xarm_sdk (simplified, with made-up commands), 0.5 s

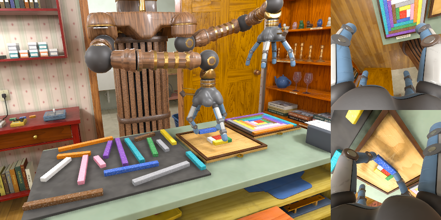R 632 104 65, 0 -1 -100, -3 100 -1, 78, tips 0 -49 179, 135 0 167, 0 48 179, -127 0 171. L 465 554 297, 0 0 -100, 57 -82 0, 195, tips 0 110 179, 110 0 179, 0 -110 179, -110 0 179. Camera 1461 -349 418, -91 30 -27, 32 95 -4
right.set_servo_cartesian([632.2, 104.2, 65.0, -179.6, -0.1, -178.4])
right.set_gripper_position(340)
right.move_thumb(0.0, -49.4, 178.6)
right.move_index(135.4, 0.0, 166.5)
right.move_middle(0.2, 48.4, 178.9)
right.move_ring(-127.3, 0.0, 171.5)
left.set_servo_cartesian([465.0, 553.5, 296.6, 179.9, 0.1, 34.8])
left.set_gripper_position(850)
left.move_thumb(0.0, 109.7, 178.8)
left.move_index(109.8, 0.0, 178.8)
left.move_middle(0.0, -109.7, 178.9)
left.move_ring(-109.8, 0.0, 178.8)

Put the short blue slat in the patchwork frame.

right.set_servo_cartesian([623.1, 140.8, 56.5, -180.2, 0.0, -177.9])
right.set_gripper_position(276)
right.move_thumb(0.0, -45.5, 177.3)
right.move_index(135.1, 0.0, 166.8)
right.move_middle(0.2, 42.2, 177.5)
right.move_ring(-127.2, 0.0, 171.5)
left.set_servo_cartesian([465.2, 553.2, 297.2, 179.9, 0.1, 34.8])
